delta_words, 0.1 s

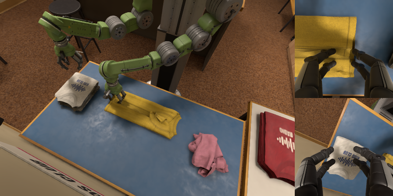R -389 644 608, 0 100 0, 100 0 7, 49, tips 19 -32 147, 18 32 147, -18 33 147, -18 -32 147. L -145 772 476, 0 100 0, -91 0 41, 40, tips 18 28 147, 18 -28 147, -18 -28 147, -18 28 147. Base. Camera 1615, 5 85 53, 100 -6 0

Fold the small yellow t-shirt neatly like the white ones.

R right 0 open 1t500499500i500500500m500500500r500500500 L down 5 close 1t500500500i500501500m500501500r500499500 B500500500
